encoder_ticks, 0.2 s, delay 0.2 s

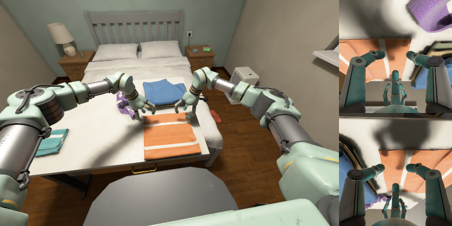R joints 72 33 -78 75 -118 91 41, 586 -163 887, 0 30 -95, -87 48 15, 56, tips 0 -36 146, 31 18 147, -31 18 147. L joints 85 20 -101 70 -99 74 55, 592 50 891, 0 -31 -95, 87 47 -15, 56, tips 0 36 146, 31 -18 147, -31 -18 146. Torso joints 401. Base. Head -8 48. Camera 106 -12 1434, 66 -9 -75, -14 -99 0
2871,2423,1159,2897,701,3086,2520,56,0,-36,146,31,18,147,-31,18,147,3010,2275,900,2845,925,2885,2678,56,0,36,146,31,-18,147,-31,-18,146,401,0,0,2048,1956,2593

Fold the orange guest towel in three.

2860,2416,1159,2876,702,3074,2510,56,0,-37,147,31,18,147,-31,18,147,2994,2268,899,2830,923,2874,2673,56,0,36,146,30,-18,146,-31,-18,146,401,0,0,2048,1956,2593
